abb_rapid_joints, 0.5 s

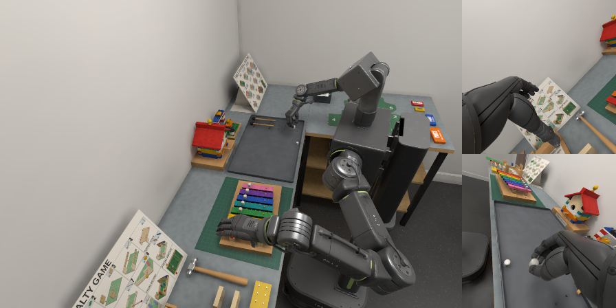R joints 58 85 -79 88 131 -63 -65, 398 -411 882, -24 17 -96, 57 82 0, 9, tips 13 27 104, 20 49 105, 5 49 106, -8 35 49, -18 34 45. L joints 105 128 -68 112 109 -69 -15, 279 551 1180, 35 0 -94, -94 0 -35, 81, tips 13 10 103, 18 -89 104, 3 -90 105, -11 -90 102, -24 -88 86. Torso joints 719. Base. Camera 65 919 1845, 38 -65 -66, -89 -45 -7
T_ROB_R: MoveAbsJ [57.9,84.6,-78.9,87.9,131.4,-63.1,-64.5], vmax, fine, tool0;
T_ROB_R: g_MoveTo 9.0;
T_ROB_R: Set_thumb [12.8,27.3,104.4];
T_ROB_R: Set_index [20.3,49.1,105.5];
T_ROB_R: Set_middle [5.3,48.7,105.6];
T_ROB_R: Set_ring [-8.2,34.9,49.4];
T_ROB_R: Set_little [-17.9,34.2,45.0];
T_ROB_L: MoveAbsJ [105.0,127.9,-68.4,112.1,108.9,-68.9,-14.6], vmax, fine, tool0;
T_ROB_L: g_MoveTo 80.6;
T_ROB_L: Set_thumb [12.7,10.4,103.3];
T_ROB_L: Set_index [17.7,-89.1,104.2];
T_ROB_L: Set_middle [3.3,-89.6,105.2];
T_ROB_L: Set_ring [-10.5,-90.1,102.1];
T_ROB_L: Set_little [-23.7,-87.9,85.7];
Set_torso [718.8];
Set_base [0.0,0.0,0.0];

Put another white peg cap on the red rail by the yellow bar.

T_ROB_R: MoveAbsJ [66.7,75.5,-83.4,107.1,114.1,-49.6,-30.5], vmax, fine, tool0;
T_ROB_R: g_MoveTo 0.0;
T_ROB_R: Set_thumb [14.7,36.1,101.6];
T_ROB_R: Set_index [19.3,44.2,103.7];
T_ROB_R: Set_middle [5.2,45.5,104.3];
T_ROB_R: Set_ring [-8.2,36.5,47.2];
T_ROB_R: Set_little [-17.8,34.9,43.3];
